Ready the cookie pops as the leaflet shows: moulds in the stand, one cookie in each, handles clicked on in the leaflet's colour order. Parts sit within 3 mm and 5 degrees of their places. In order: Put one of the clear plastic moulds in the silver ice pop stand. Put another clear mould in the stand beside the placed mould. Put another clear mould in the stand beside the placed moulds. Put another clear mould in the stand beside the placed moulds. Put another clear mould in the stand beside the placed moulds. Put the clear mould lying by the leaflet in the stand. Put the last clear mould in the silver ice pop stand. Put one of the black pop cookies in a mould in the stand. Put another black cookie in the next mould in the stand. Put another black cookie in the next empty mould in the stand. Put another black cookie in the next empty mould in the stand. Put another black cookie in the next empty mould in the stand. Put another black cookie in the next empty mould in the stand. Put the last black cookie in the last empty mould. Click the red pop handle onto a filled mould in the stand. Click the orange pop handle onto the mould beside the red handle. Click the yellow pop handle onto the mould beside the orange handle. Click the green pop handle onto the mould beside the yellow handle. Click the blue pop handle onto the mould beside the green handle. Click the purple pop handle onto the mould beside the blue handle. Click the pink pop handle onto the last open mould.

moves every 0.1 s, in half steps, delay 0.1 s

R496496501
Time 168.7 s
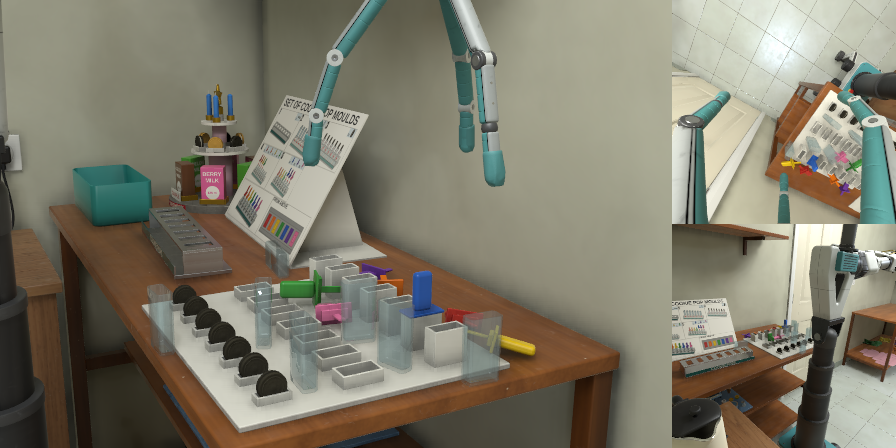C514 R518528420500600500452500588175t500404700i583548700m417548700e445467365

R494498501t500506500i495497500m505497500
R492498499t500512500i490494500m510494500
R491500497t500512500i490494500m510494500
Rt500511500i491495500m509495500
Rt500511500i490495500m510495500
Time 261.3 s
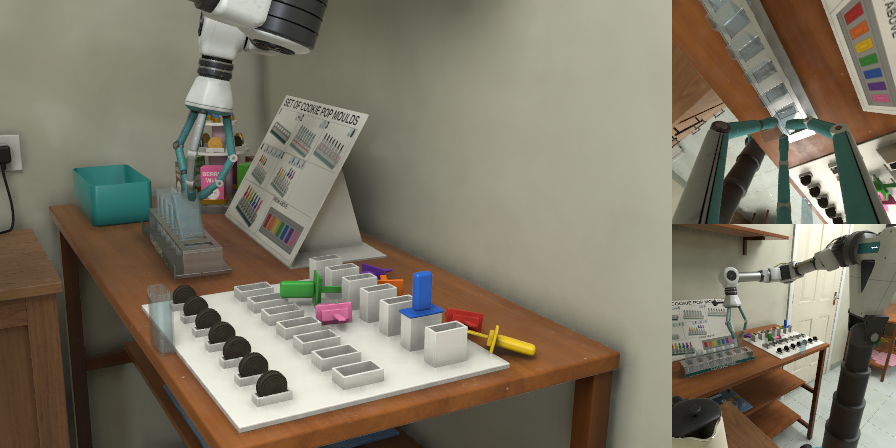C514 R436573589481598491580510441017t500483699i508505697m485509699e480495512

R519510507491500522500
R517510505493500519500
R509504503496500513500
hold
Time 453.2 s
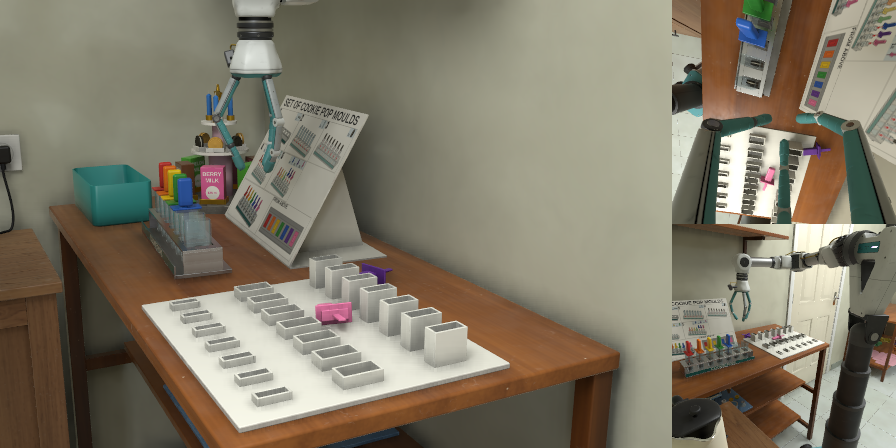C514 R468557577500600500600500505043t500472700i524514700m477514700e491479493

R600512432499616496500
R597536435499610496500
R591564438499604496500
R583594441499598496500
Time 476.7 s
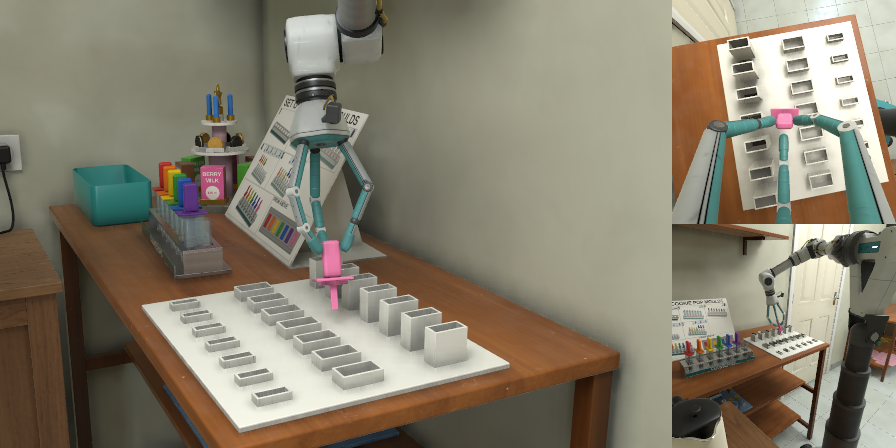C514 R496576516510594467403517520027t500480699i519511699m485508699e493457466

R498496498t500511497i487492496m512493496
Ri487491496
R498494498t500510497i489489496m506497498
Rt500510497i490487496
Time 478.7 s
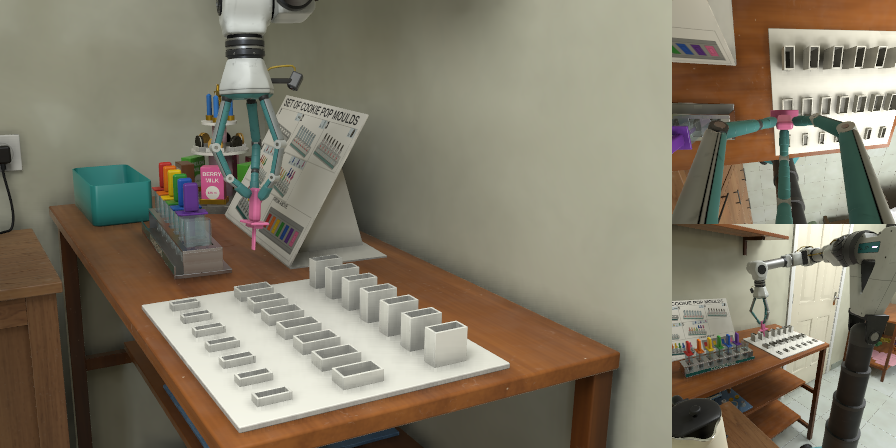C514 R464563550503599489502488401017t500482699i517510699m495503696e494469477

R428470567512388512500e494524548
R428470569514386510500t500510498m501499500e492524550
R430470569513388508500e490528550
R434474564513392506500
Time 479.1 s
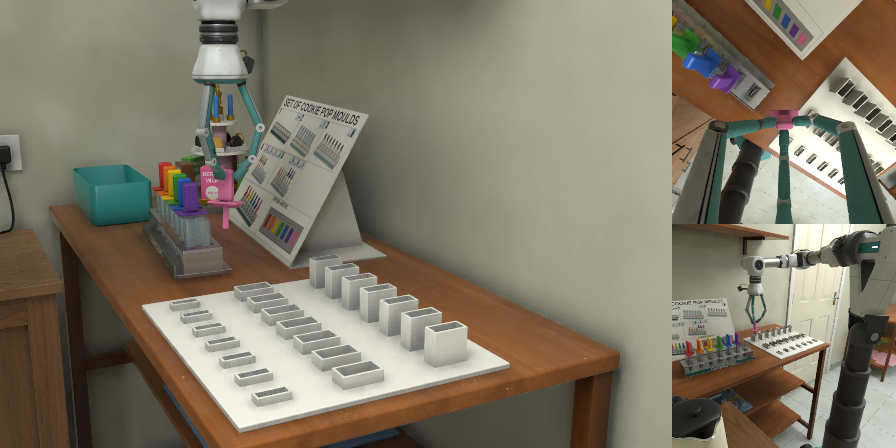C514 R452558563500600497565498424017t500481699i517510699m495503696e492475486

R439480559513400504500
R449490547512418502500
R461498535510438500500
R475504520506462501500
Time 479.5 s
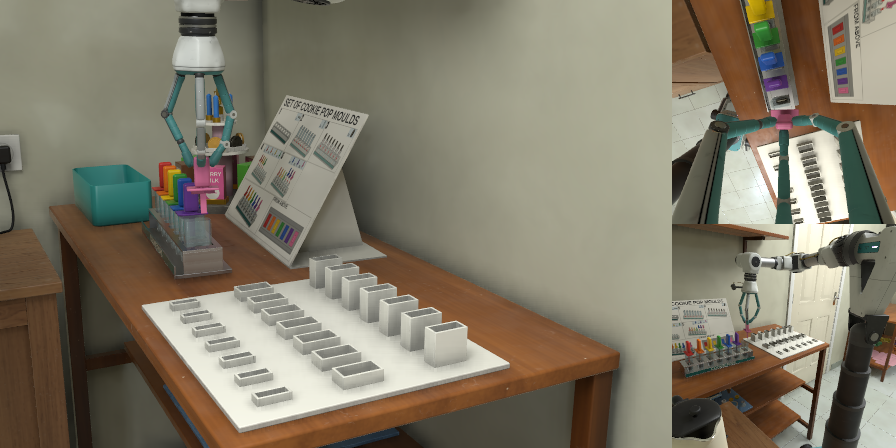C514 R442556574498600504596503472017t500481699i517510699m495503696e490480495

R486506511504480501500
R494506503
hold
hold
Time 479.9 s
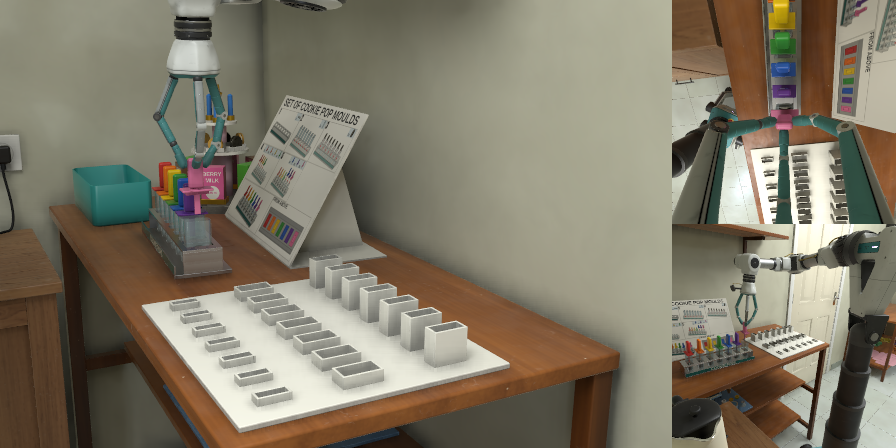C514 R439557576496600506599504485017t500481699i517510699m495503696e489482497

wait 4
R497498496
hold
hold
hold
R497498496500498500500m500499500
R497500496
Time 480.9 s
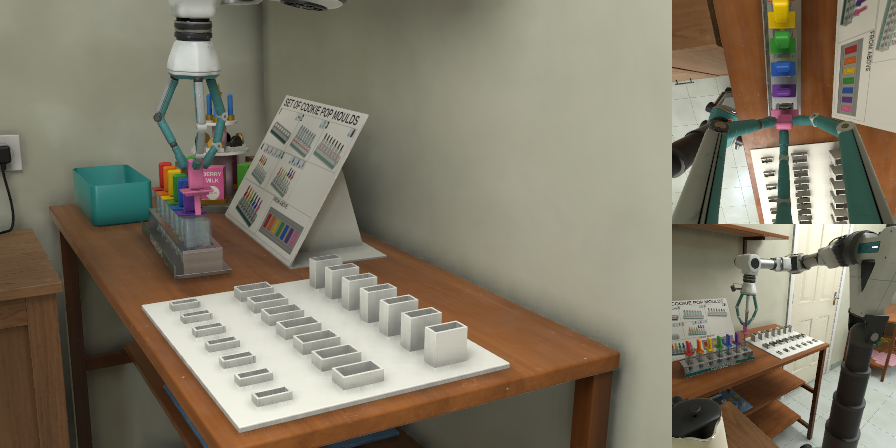C514 R440557576496600506599504485017t500481699i517510699m495503696e489482497

R497502496500498502500
R498508498503500504500
R498520498503500504500
R497532496
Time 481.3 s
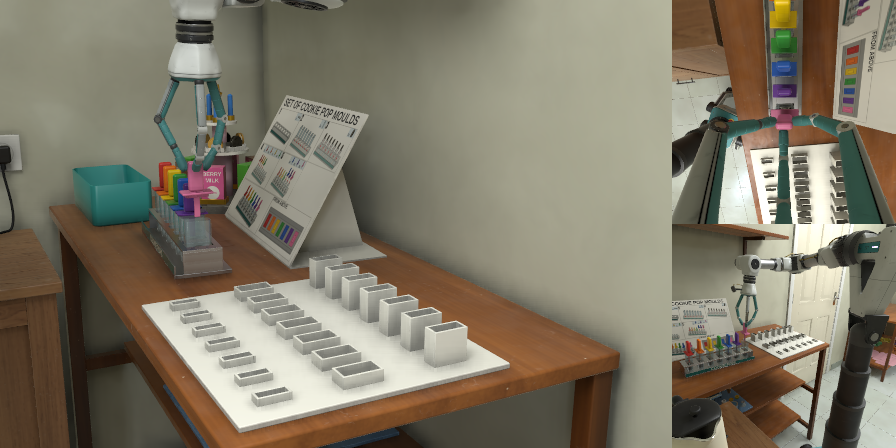C514 R440558576495600507599506486017t500481699i517510699m494503696e490482496

R495538497
R496538499
R498534498
R498528498
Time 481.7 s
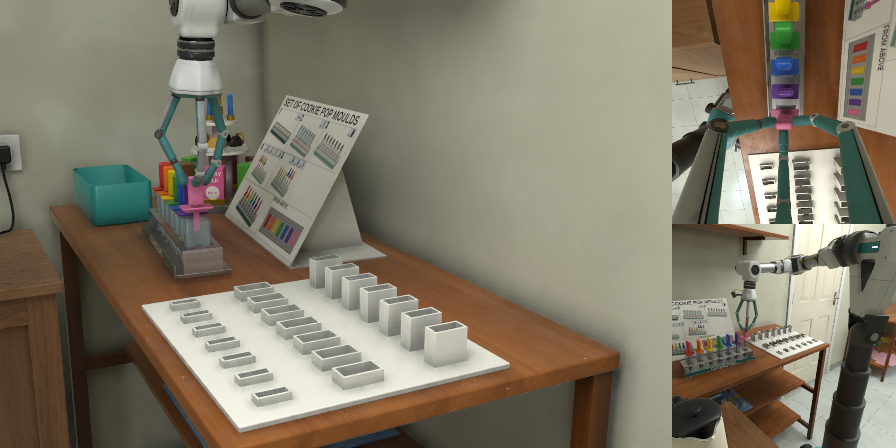C514 R439565576494600507599507486017t500481699i517510699m494503696e489483495

R498518498
R498512498
hold
hold
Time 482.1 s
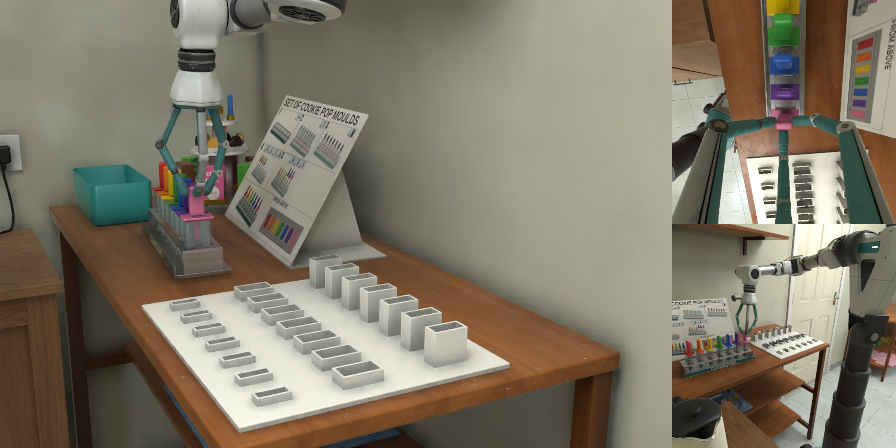C514 R439569576494600507599507486017t500481699i517510699m494503696e489485495

hold
R498502498t501515495i485484493m504498498
R498506498t501523492i475478488m515491492
R497512496t501528489i469475484m520488489
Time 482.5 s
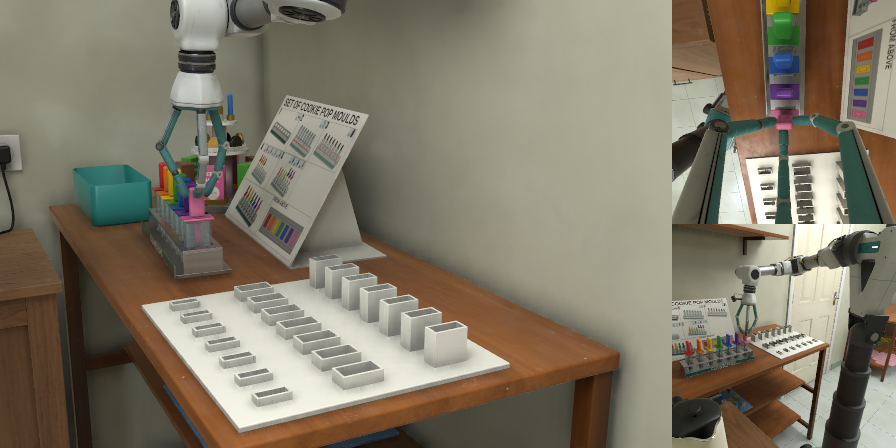C514 R439569576494600507599507486016t500482699i517510699m495502696e489485495

R497516496t501527489i469474483
R497520496t501527489m517490491
R499522496t501525491i471474485
R499520496
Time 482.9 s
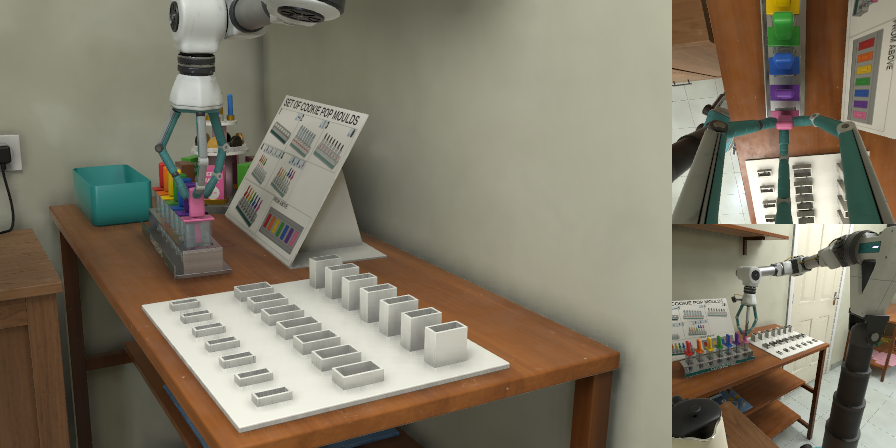C514 R439570576494600508599507486014t500483698i517510698m497501694e489485495

Rt500526490i467481485m520489490
hold
hold
R499510496
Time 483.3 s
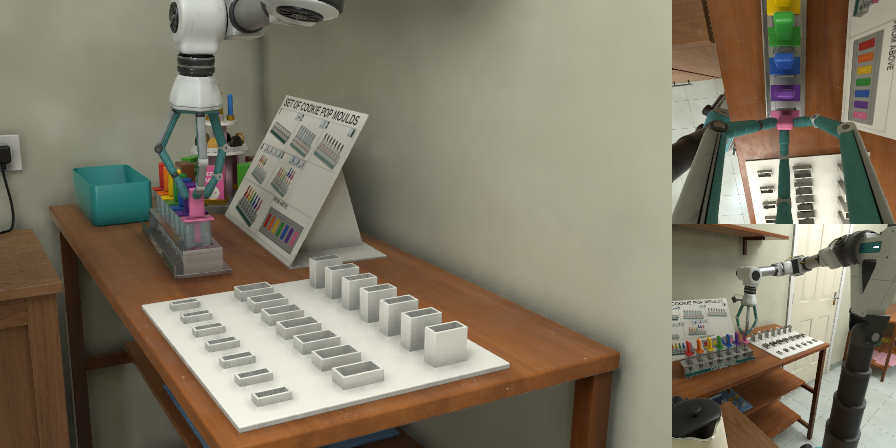C514 R439570576494599508599507486014t500484697i516512698m498502694e489485495

R501502496t500519494i476484490m515491493
Rt500506498i491494497m505497498
R500502498t500499500i501500500m499500500
Rt500499500
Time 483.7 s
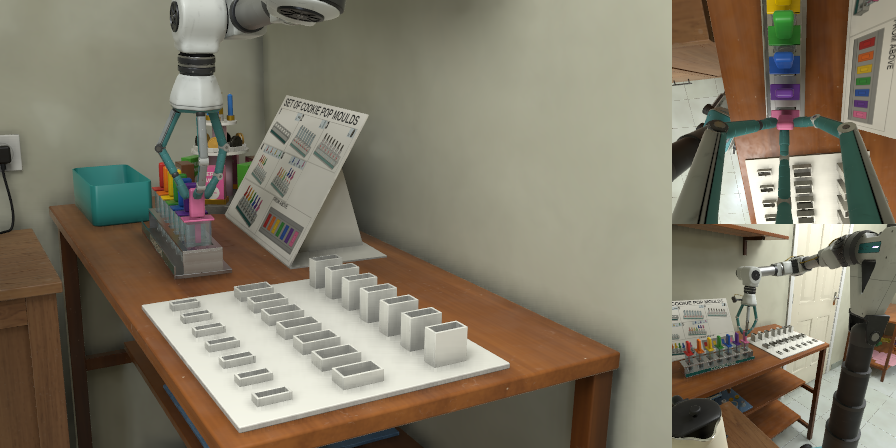C514 R439570576494600508599507486016t500482698i517512698m497503695e489485495

Rt500499500i501501500m499501500
Rt500498500i501501500m498501500
Rt500497500i503501500m497502500
Rt500497500
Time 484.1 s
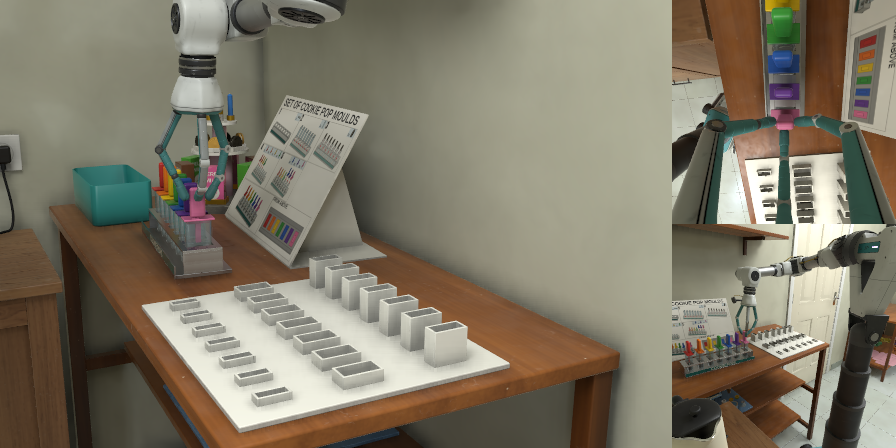C514 R440571576494600507599507486020t500480698i519514699m495503694e489485495

Ri501500500
Ri499499500
Ri500499500m491505502
Rt500499501i501499501m488507504
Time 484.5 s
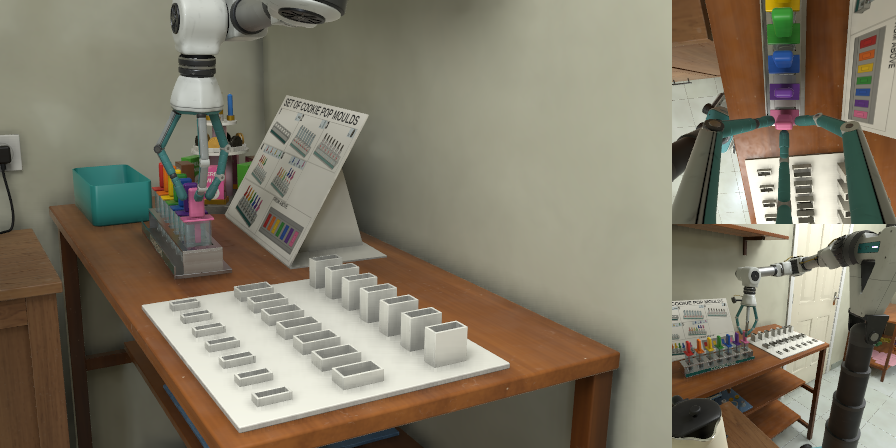C514 R440571576494600507599507486024t500477698i520514699m493505694e489485495

Rt500498501m488506504
Rt500498501m493504502
Ri501500500m496502501
Rm498501501
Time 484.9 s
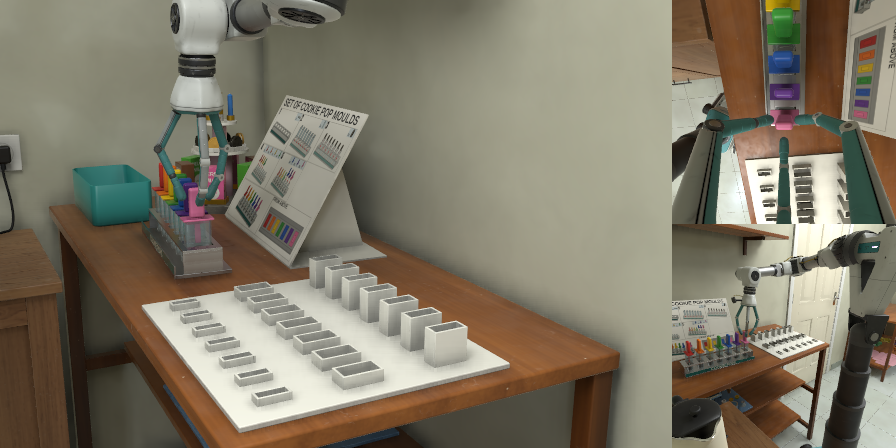C514 R439571576494600507599507486036t500475699i521513699m480512699e489485495

hold
R498490498
R497480496
R495460493
R487440486498500498500t500496500i503501500m497502500
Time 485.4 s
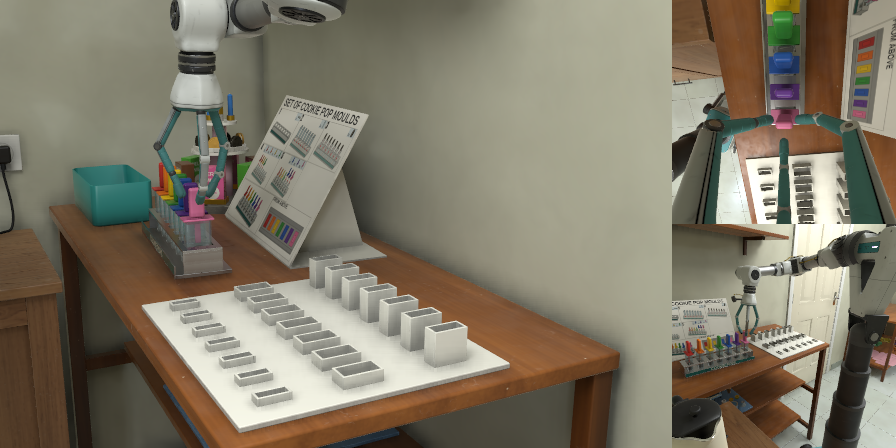C514 R439569576494600507599507486038t500475699i522513699m478513699e489485495

R475416474495500497500t500491500i508504500m492504500
R461398464493500495500t500486500i512506500m488507500
R454392455491500493500t500484500i514508500m486508500
R452398453491500493500t500483500i515509500m485509500
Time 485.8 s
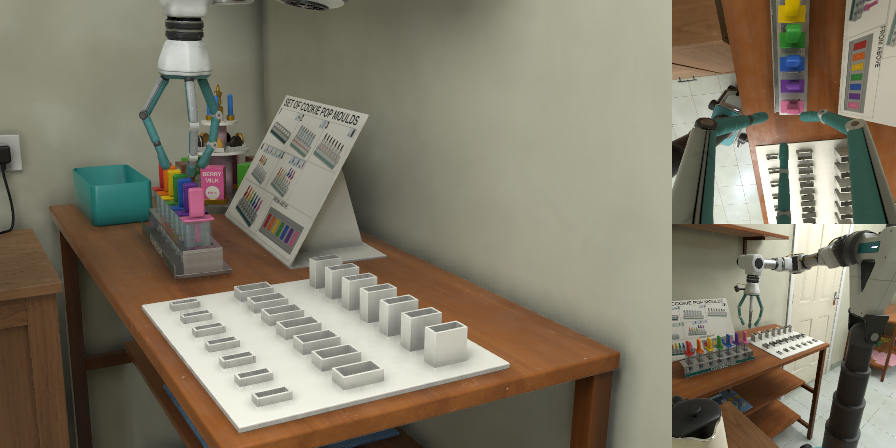C514 R436554571496600505599504486060t500463699i532518699m469518700e490482495

R461420462491500493500
R473446474
R486472486m498501500
hold
